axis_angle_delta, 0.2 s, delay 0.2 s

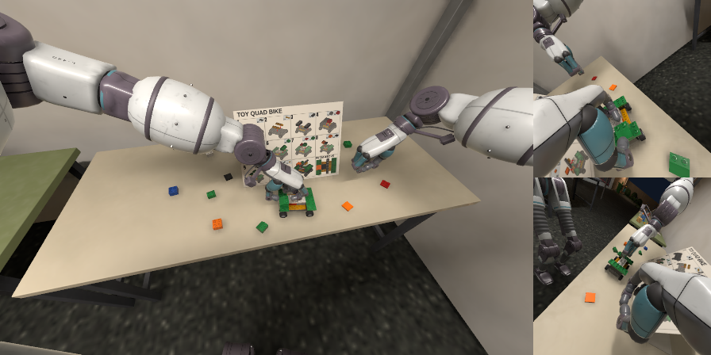R 682 -290 127, 0 0 -100, -27 96 0, 0, tips 23 49 131, 29 66 134, 9 54 83. L 558 -17 76, -5 4 -100, -15 99 5, 23, tips 24 -28 133, 25 -88 135, 9 -55 85. Base. Head 6 51. Camera 218 8 607, 63 7 -77, 11 -99 0

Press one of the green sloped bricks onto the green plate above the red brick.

right position: 0.0 0.0 0.1; rotation: 0.19 -0.98 -0.04 0.1; thumb: 0.0 0.1 0.0; index: 0.0 -0.1 0.0; middle: 0.0 0.1 -0.5
left position: 0.2 -0.8 1.2; rotation: -0.90 -0.40 -0.17 3.1; gripper: 2.2; thumb: 0.0 0.0 0.0; index: 0.0 0.0 0.0; middle: 0.0 0.0 0.7
base: 0.0 0.0 0.0
